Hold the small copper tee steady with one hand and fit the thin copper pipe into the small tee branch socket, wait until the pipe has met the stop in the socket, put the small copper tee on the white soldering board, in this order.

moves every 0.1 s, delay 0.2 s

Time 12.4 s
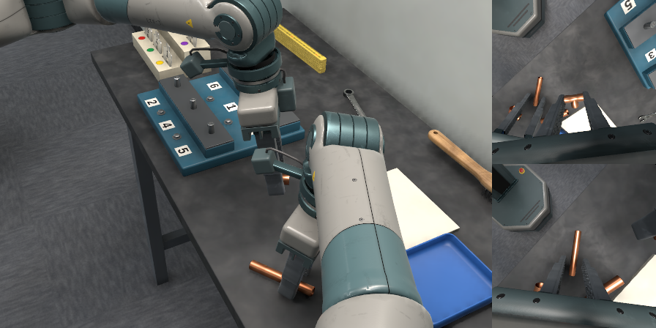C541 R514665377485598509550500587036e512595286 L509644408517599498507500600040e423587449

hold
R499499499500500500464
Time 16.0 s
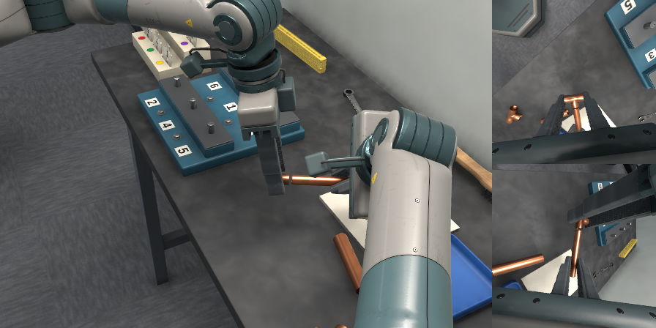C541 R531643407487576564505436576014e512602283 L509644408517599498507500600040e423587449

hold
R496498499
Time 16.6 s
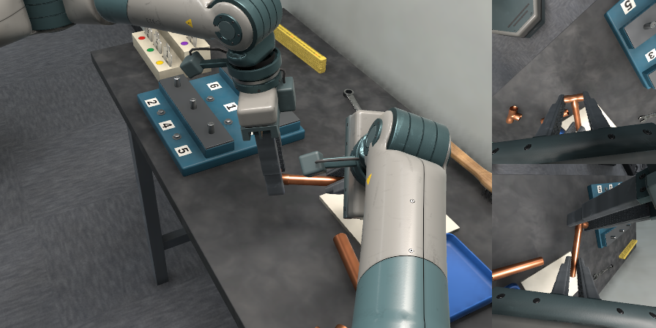C541 R530643407487575564505436577014e512602283 L509644408517599498507500600040e423587449

hold
R497499499
R495499500
R493499500
R492499500501500501500
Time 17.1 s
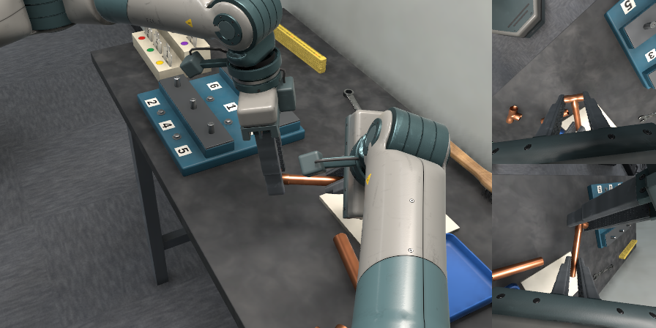C541 R529643407487576564505436577014e512602283 L509644408517599498507500600040e423587449

R492500500501499502500 L500499499
R493500500501499503500
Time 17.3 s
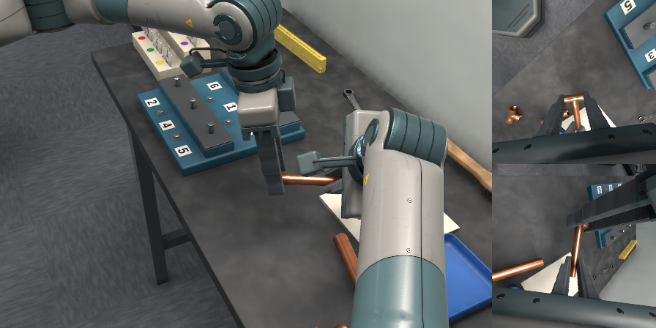C541 R529643407487576564505436577014e513602282 L509644408517599498507500600040e423587449

R495499500500498501500
R496497501500498499500
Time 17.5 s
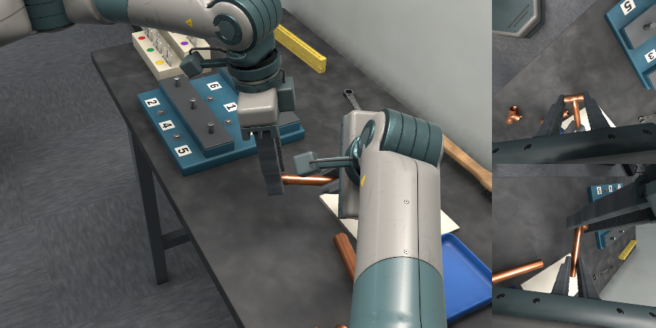C541 R528643407487575565506435576014e513602282 L509644408517599498507500600040e423587449

R496496500500499497500
R496496498500501498500
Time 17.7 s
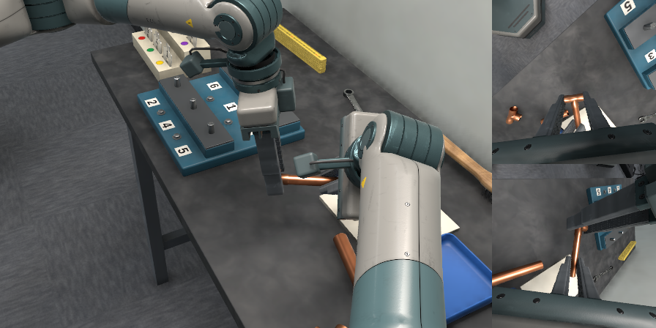C541 R527644407486575565506435576014e512603282 L509644408516599498507500600040e423587449

R496498497500503500500
R496500497500502502500
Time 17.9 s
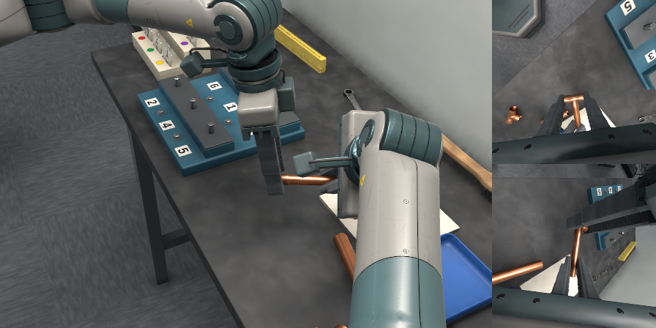C541 R527643407487575564505436576014e513602282 L509644408517599499507500600040e423587449

R496500499
R496500500500498502500
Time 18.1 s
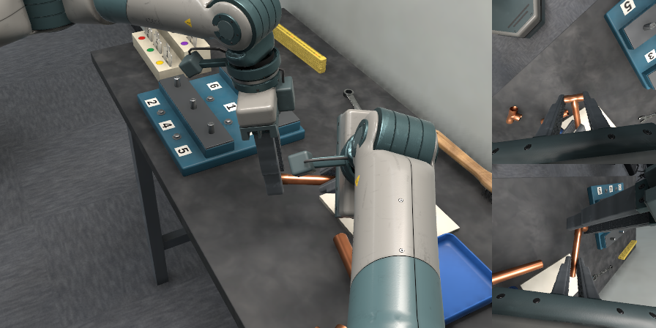C541 R527643407489576565505436576014e513602281 L508644408517599498507500600040e422587449

R496499501
hold
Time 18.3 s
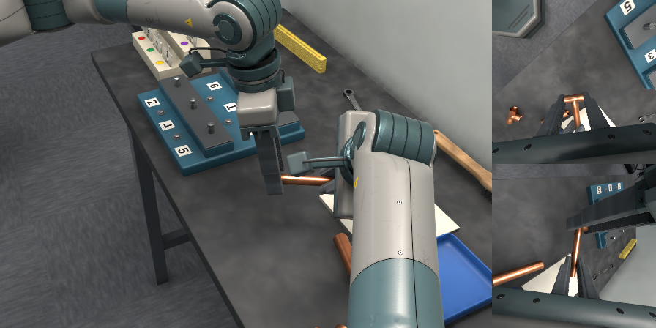C541 R527643407488575565507436576014e513602281 L508644408517599498507500600040e423587449

hold
hold
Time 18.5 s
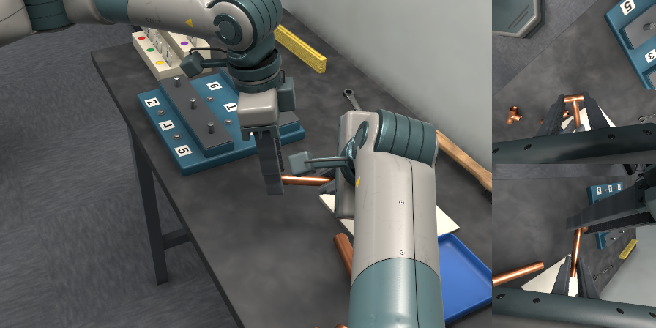C541 R527644407488575564506436576014e513602282 L508644408516599498507500600040e423587449

R498498499
R499498499501499500522
hold
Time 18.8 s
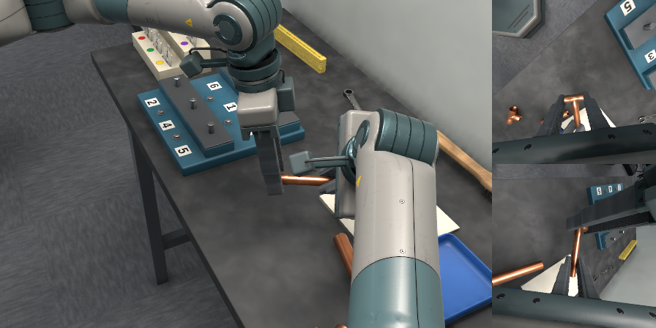C541 R527643407487576564506436576014e513602282 L508644408516599498507500600040e423587449

R500499499
hold
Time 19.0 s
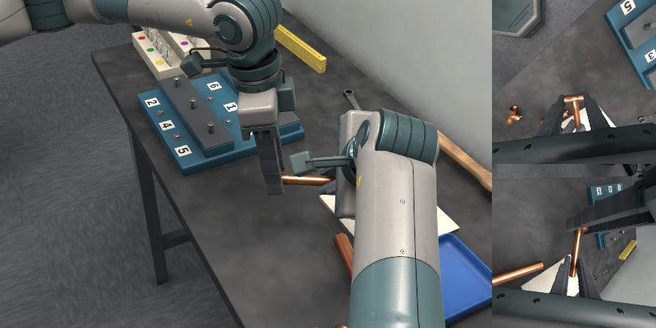C541 R527643407487575564506436576032e513602282 L509644408517599498507500600040e423587449

R501497497
R503488489
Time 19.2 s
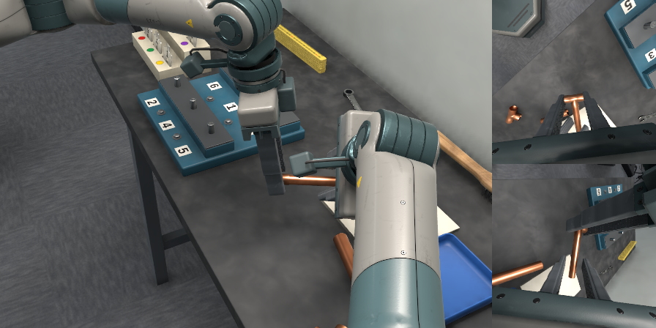C541 R527643407487575565505435576036e513602282 L509644408517599498507500600040e423587449

R509477479 L501500500
R522467471 L511503500501497500500
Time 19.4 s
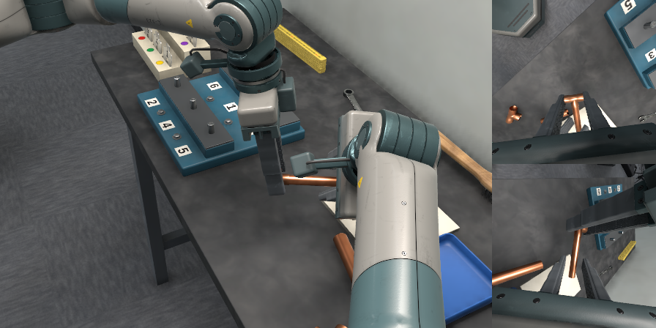C541 R527643407487575565505435576036e513602282 L509644408517599498507500600040e423587449

R534465467 L524508501501494500500
R547469469 L539511502501492500500
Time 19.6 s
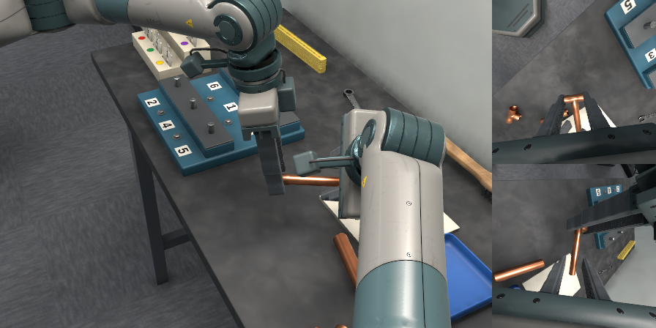C541 R528641405487575565506435576036e513601279 L509644408517599498507500600040e423587449

R553474472 L549513504500491500500
R548479477 L554514505500490499500
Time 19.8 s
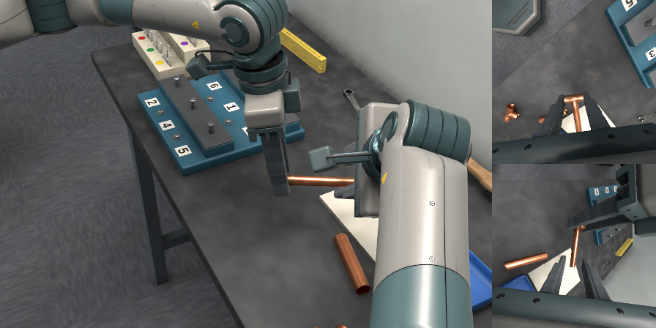C541 R533635400487575565505435576036e514598276 L512645408517599499504500600040e425588447

R537482482 L554516505501489499500
R521487489 L551522505501488499500
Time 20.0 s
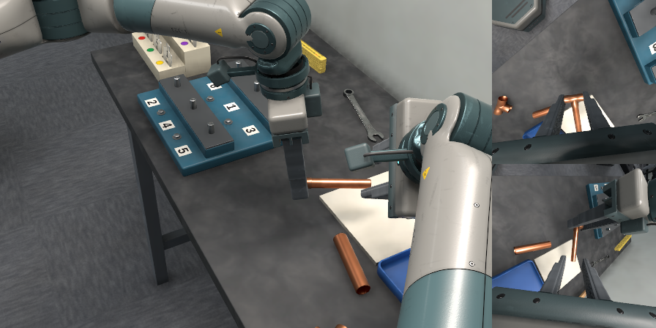C541 R542630395487575565505435576036e515595275 L520648409516599500499500600040e430588442

R509493494 L544527504501488499500
L531530503501490499500
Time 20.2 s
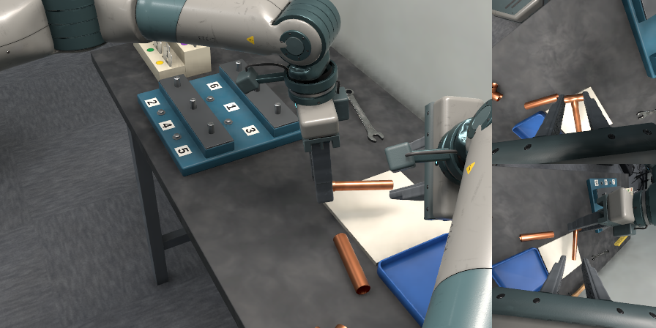C541 R550627392486575565506435576036e515593276 L529650410516599500493501600040e437589435

L518529502
L508522502501497498500
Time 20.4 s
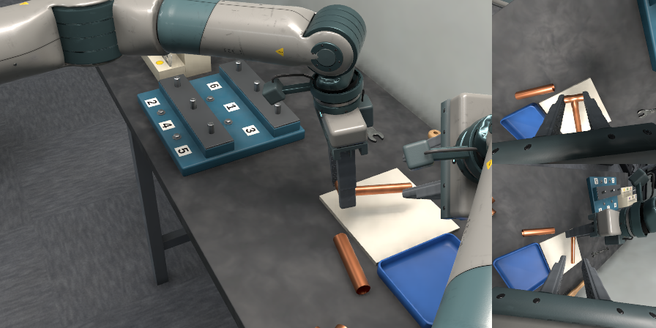C541 R552626390486575565506435576036e515592276 L537655411515599502486500599040e443591428

L502514501
hold
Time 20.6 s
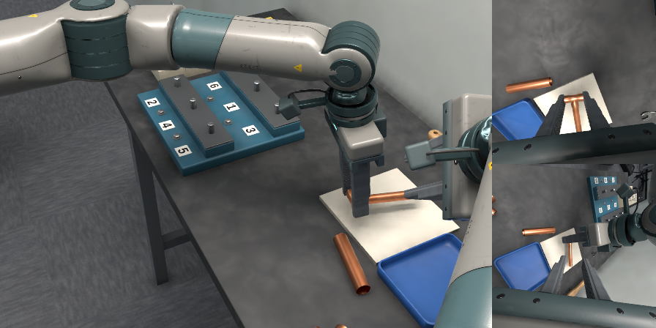C541 R552626390487575565506435576036e515592276 L541660411515599503482500598040e446593423

hold
hold
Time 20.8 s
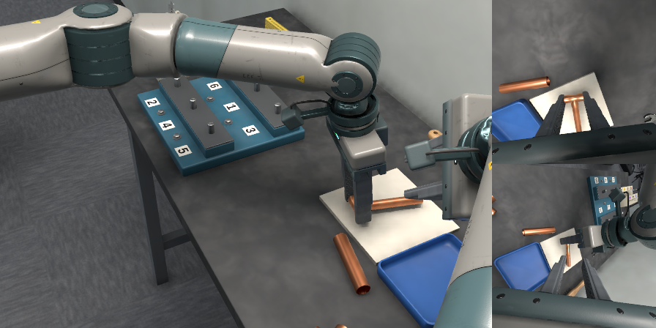C541 R552626390487575565506435576036e515592276 L542663411516599503481500598040e446595423

hold
hold
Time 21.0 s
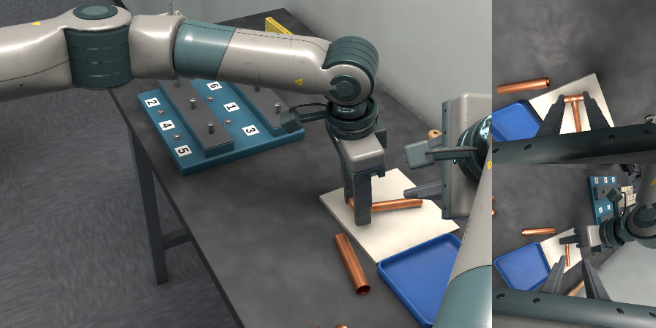C541 R552626390487575565506435576036e515592276 L542664411517599503481500598040e446595423

hold
L498499501
R498498501
hold
L498499500
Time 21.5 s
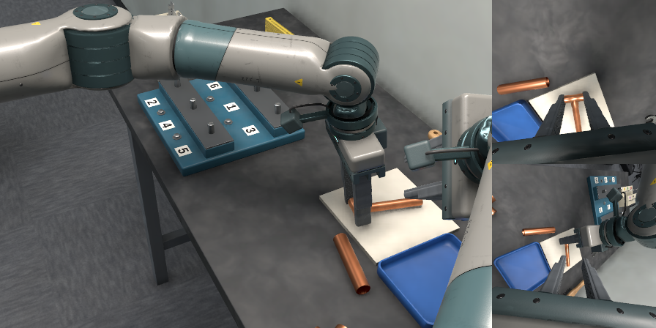C541 R552626390487575565506435576036e515592276 L542664411517599503481500598040e446595423

hold
R499499499
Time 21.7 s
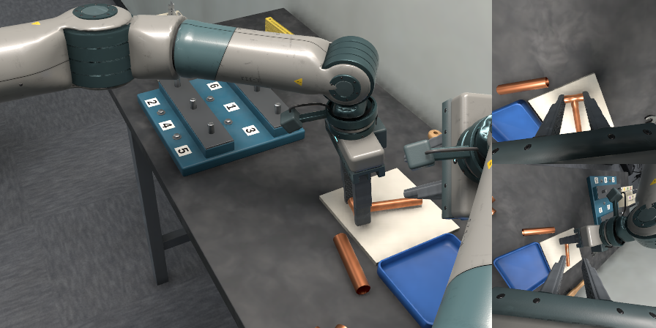C541 R552626391487575565506435576036e515592276 L542664412517599503481500598040e446595423

hold
L498499500500500500518
hold
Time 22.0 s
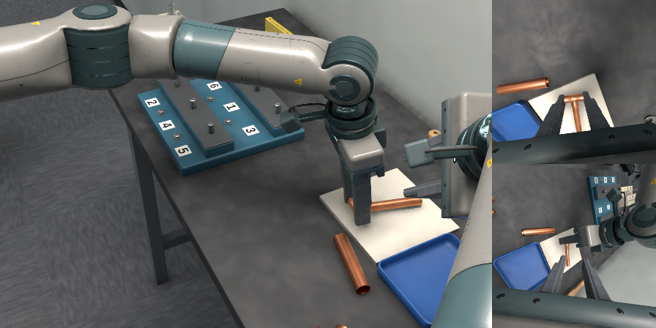C541 R552626391487575565506435576036e515592276 L542664412517599503481500598040e446595423

hold
hold
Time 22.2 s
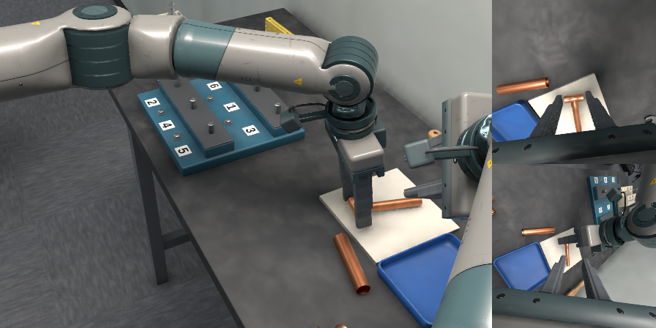C541 R552626390487575565506435576036e515592276 L542664412517599503481500598058e446595423

L498491499
L497478499
L496462499
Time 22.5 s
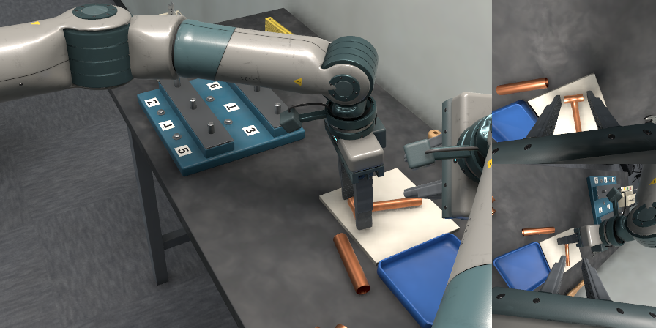C541 R552626390487575565506435576036e515592276 L542664412517599503481500598058e446595423

L495449498
L495447498
